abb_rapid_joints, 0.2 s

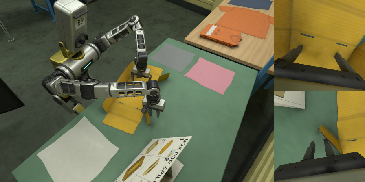R joints 111 2 -118 38 -61 84 -64, 619 -84 882, 15 1 -99, -99 -8 -15, 30. L joints 127 34 -124 105 -63 73 -26, 423 149 835, 0 0 -100, 99 11 0, 110. Torso joints 218. Base. Camera 729 -552 1622, -28 59 -76, 89 45 2
T_ROB_R: MoveAbsJ [110.8,2.4,-117.6,37.5,-60.5,83.8,-63.8], vmax, fine, tool0;
T_ROB_R: g_MoveTo 29.9;
T_ROB_L: MoveAbsJ [127.1,34.2,-123.8,105.3,-62.6,73.1,-25.7], vmax, fine, tool0;
T_ROB_L: g_MoveTo 109.7;
Set_torso [218.0];
Set_base [0.0,0.0,0.0];

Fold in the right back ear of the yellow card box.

T_ROB_R: MoveAbsJ [113.0,5.7,-118.5,45.0,-58.9,83.7,-61.0], vmax, fine, tool0;
T_ROB_R: g_MoveTo 44.3;
T_ROB_L: MoveAbsJ [126.1,34.2,-124.6,106.1,-63.8,71.5,-25.0], vmax, fine, tool0;
T_ROB_L: g_MoveTo 110.0;
Set_torso [216.9];
